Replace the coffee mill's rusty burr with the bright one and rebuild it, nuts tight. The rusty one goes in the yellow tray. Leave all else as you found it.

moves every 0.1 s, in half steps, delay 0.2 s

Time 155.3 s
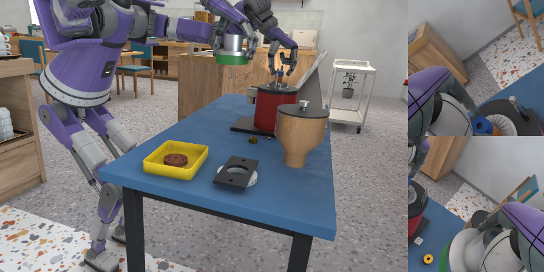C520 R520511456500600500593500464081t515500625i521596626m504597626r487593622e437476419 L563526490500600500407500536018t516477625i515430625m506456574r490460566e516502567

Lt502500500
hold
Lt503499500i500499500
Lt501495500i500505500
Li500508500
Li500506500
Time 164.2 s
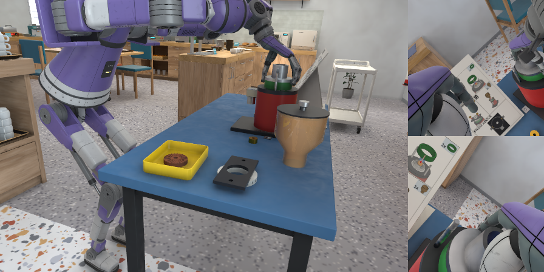C520 R562533490500600498593500464085t516498625i522598626m504598626r487594622e473486463 L551496545500600500417500555028t516483624i515423625m506456574r490460566e506493613

R500448500t500494499i500506499m500507500r500508500
R498436498t500493499r500511500
R492432485t500493499i499504499r500508500
R483436463t500496499i499502500r500505500
R468464430
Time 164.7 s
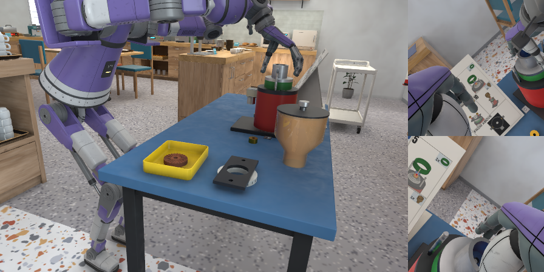C520 R562522490500600498593500464096t515491624i522604625m504605626r487604622e473479463 L551496545500600500417500555028t516483624i515423625m506456574r490460566e506493613

R456494406m500501500
R447518397t500499500
R443526398
R438534405
R433540409502500500500i500502499
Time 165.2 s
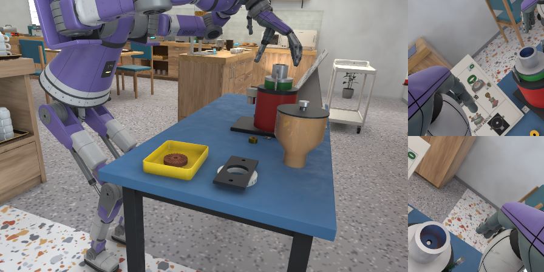C520 R552518470500600498593499464096t515488623i521604625m504606626r487607622e462478441 L551496545500600500417500555028t516483624i515423625m506456574r490460566e506493613

R428548416
R429552420
R433556421
R438560419
R448562415
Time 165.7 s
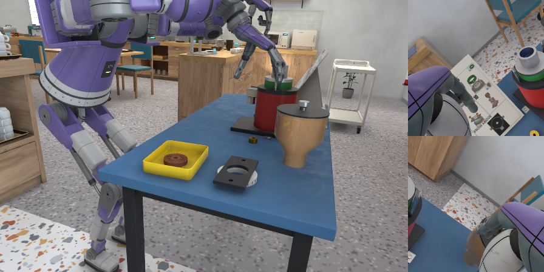C520 R535529448501600499593499464096t516488623i521602625m504606626r487607622e442485420 L551496545500600500417500555028t516483624i515423625m506456574r490460566e506493613

R459564411
R472566407502500500500
R481568404
R490566405
R497566404
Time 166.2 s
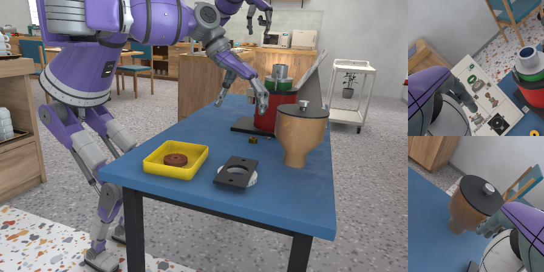C520 R523545425500600499593500464096t516488623i521602625m504606626r487607622e427494412 L551496545500600500417500555028t516483624i515423625m506456574r490460566e506493613

R500566411500502500500
R499564417
R499554443
R500538474
R501522492
